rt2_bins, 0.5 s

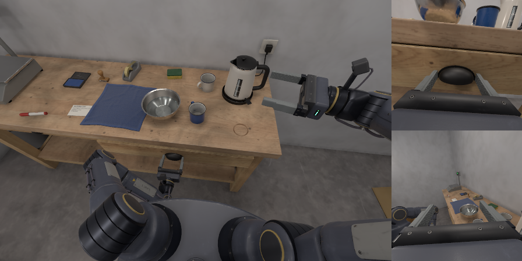R 408 -146 579, 30 95 -7, 95 -30 -5, 110. L 413 178 47, 100 0 -8, 0 -100 0, 92. Camera 44 8 883, 56 7 -83, 12 -99 0

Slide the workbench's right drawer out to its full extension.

0 129 128 128 128 128 128 0 37 128 128 128 128 128 65
